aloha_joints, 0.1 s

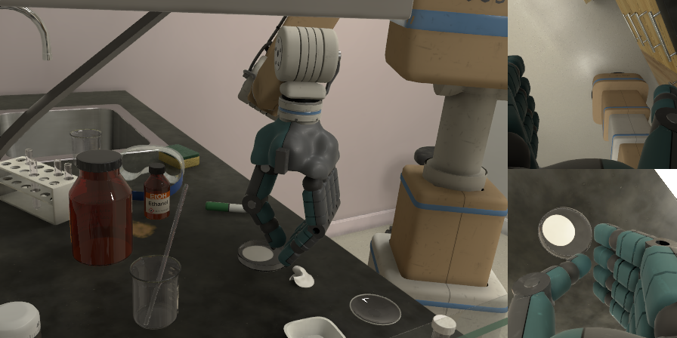R joints 2 27 116 -150 114 118, 374 -351 64, 1 0 -100, 26 97 0, 2, tips 0 -15 180, 43 12 184, 14 12 184, -14 12 184, -43 12 184. L joints 53 15 62 17 -114 99, 654 242 200, 0 0 -100, 0 -100 0, 156, tips 0 97 180, 43 -93 183, 14 -93 183, -14 -93 183, -43 -93 183. Torso joints 633. Camera 1059 -367 416, -94 -6 -34, -8 99 7
[0.933, 0.264, 1.090, 0.304, -1.991, 1.729, 1.00, 0.000, 0.097, 0.180, 0.043, -0.093, 0.183, 0.014, -0.093, 0.183, -0.014, -0.093, 0.183, -0.043, -0.093, 0.183, 0.028, 0.479, 2.026, -2.617, 1.981, 2.065, 0.01, 0.000, -0.015, 0.180, 0.043, 0.012, 0.184, 0.014, 0.012, 0.184, -0.014, 0.012, 0.184, -0.043, 0.012, 0.184, 0.633]

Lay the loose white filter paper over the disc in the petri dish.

[0.932, 0.264, 1.097, 0.304, -1.995, 1.731, 1.00, 0.000, 0.097, 0.180, 0.043, -0.093, 0.183, 0.014, -0.093, 0.183, -0.014, -0.093, 0.183, -0.043, -0.093, 0.183, 0.059, 0.421, 2.009, -2.658, 1.973, 2.052, 0.03, 0.000, -0.017, 0.180, 0.043, 0.013, 0.184, 0.014, 0.013, 0.184, -0.014, 0.013, 0.184, -0.043, 0.013, 0.184, 0.633]
